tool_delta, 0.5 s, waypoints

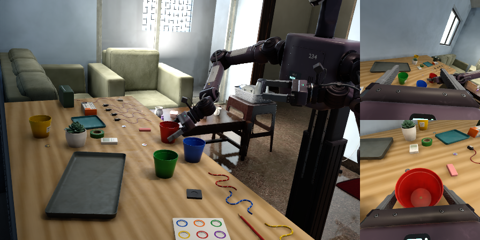R -3 570 1423, -77 62 -15, -19 0 98, 110. L 315 256 1100, -95 7 31, 30 -15 94, 110. Base. Camera 607, 3 33 94, 100 -9 0

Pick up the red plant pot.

R500500505500500500496 L500500500500500500500 B500501500
